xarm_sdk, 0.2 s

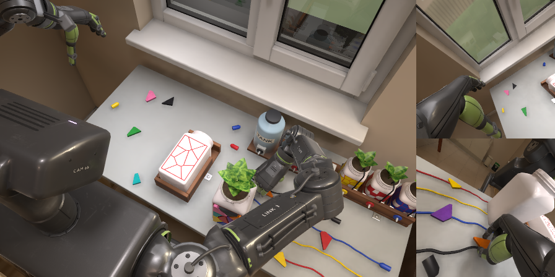R 435 -264 21, -1 1 -100, -93 36 2, 11, tips 15 27 124, 15 63 126, 6 44 71, -10 41 63, -21 39 57. L 412 289 423, 0 0 -100, -100 0 0, 96, tips 15 12 123, 21 -106 124, 4 -106 125, -13 -107 122, -28 -104 102. Base. Camera -13 -288 1032, 45 24 -86, 46 -89 0
right.set_servo_cartesian([435.4, -264.3, 20.6, 179.0, 0.4, -111.4])
right.set_gripper_position(97)
right.move_thumb(15.1, 27.3, 124.4)
right.move_index(15.2, 62.7, 125.5)
right.move_middle(6.3, 43.9, 70.8)
right.move_ring(-9.6, 40.9, 62.7)
right.move_little(-20.9, 39.4, 57.1)
left.set_servo_cartesian([411.6, 289.1, 423.1, 179.9, -0.1, -90.0])
left.set_gripper_position(850)
left.move_thumb(15.1, 12.0, 123.1)
left.move_index(21.1, -105.7, 124.2)
left.move_middle(4.0, -106.2, 125.3)
left.move_ring(-12.5, -106.9, 121.5)
left.move_little(-28.1, -104.4, 102.2)
base.move(0.0, 0.0, 0.0)

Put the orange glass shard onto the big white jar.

right.set_servo_cartesian([437.6, -263.3, 50.3, 179.0, 0.4, -110.8])
right.set_gripper_position(0)
right.move_thumb(15.6, 30.3, 123.9)
right.move_index(15.3, 60.3, 124.9)
right.move_middle(6.2, 43.6, 71.2)
right.move_ring(-9.7, 41.1, 62.6)
right.move_little(-20.6, 39.4, 57.0)
left.set_servo_cartesian([411.5, 289.1, 423.2, 179.8, -0.1, -90.0])
base.move(0.1, 0.0, 0.0)
